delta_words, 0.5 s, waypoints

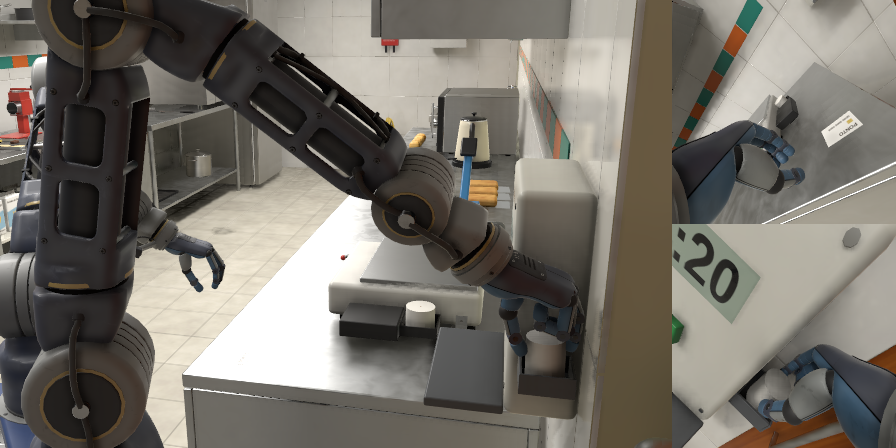R 214 315 646, 20 97 14, 97 -17 -18, 22, tips 13 14 104, 13 61 105, 5 38 53, -8 37 47. L -266 502 1308, 24 97 1, -97 24 -3, 18, tips 13 -24 105, 18 -54 105, 4 -54 105, -10 -55 102. Camera 625, 0 28 96, 100 1 0

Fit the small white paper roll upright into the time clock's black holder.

R down 10 tipaway 0 close 15t501519496i502483495m500500500r500500500 L right 0 open 1t500501500m500500500r500500500
